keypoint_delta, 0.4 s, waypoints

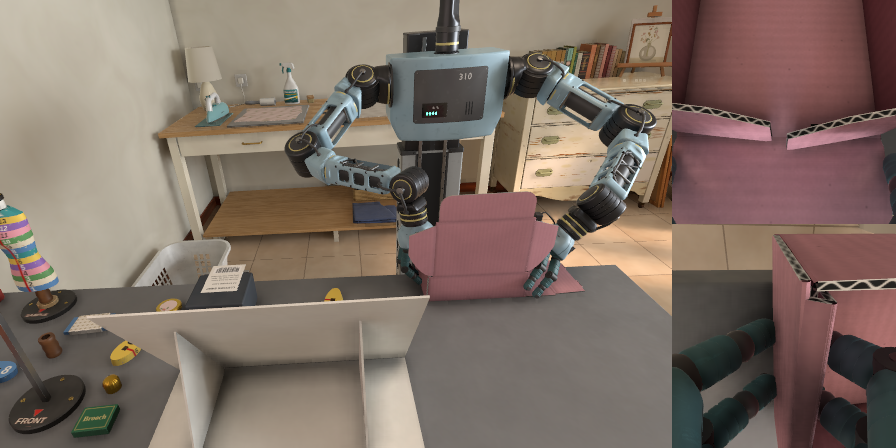R 166 549 753, 13 98 -14, 99 -13 3, 5, tips 19 -10 130, 19 11 128, -19 10 129, -19 -11 130. L 386 551 754, -69 72 -1, -1 0 100, 112, tips 18 74 127, 19 -79 124, -19 -73 126, -19 69 128. Base. Camera 1332, -3 47 88, 100 6 0

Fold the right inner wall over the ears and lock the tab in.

R534506500442494500433505498t500508496i500490495m500489495r500515493 L499503499501499497500500506t501497502i501509505m499505502r500493503 B500500500
